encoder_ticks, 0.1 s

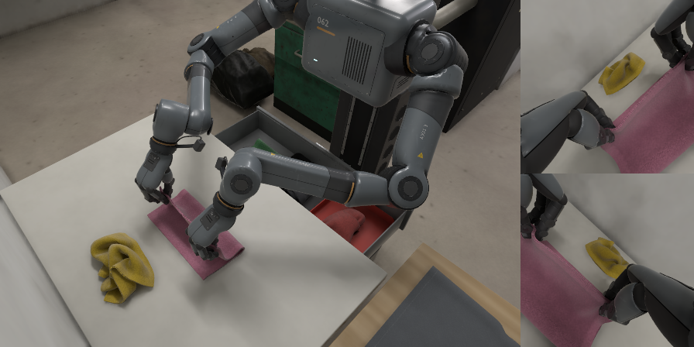R joints 43 42 -49 98 37 -71 48, 638 -121 193, -9 1 -100, 99 13 -9, 0, tips 16 38 124, 24 51 125, 6 50 125, -13 47 121. L joints 41 28 -42 93 28 -77 44, 642 72 198, -9 -1 -100, -99 15 8, 0, tips 15 -40 124, 24 -51 125, 6 -51 126, -13 -48 121. Torso joints 638. Base. Camera 872 490 953, -46 -49 -74, -73 69 0
2537,2525,1491,3161,2471,1237,2599,0,16,38,124,24,51,125,6,50,125,-13,47,121,2512,2369,1569,3107,2366,1166,2543,0,15,-40,124,24,-51,125,6,-51,126,-13,-48,121,638,0,0,2048

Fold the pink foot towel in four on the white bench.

2549,2510,1466,3111,2469,1266,2593,0,22,73,107,22,30,114,6,39,119,-12,47,121,2522,2353,1556,3050,2367,1197,2531,0,21,-74,107,22,-31,116,6,-38,119,-13,-48,121,638,0,0,2048
